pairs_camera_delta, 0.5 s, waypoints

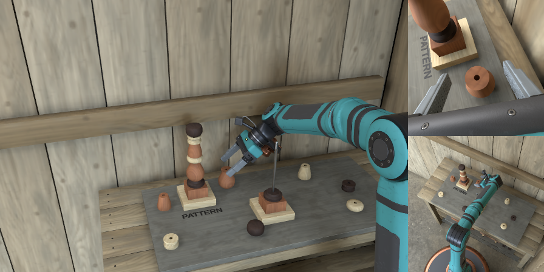R 78 96 1336, -70 67 25, -15 -47 87, 80. Camera 1602, -2 -88 -48

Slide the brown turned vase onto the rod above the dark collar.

position x=-1 y=+49 z=+27 rotation rx=+0.0 ry=+0.4 rz=+0.2
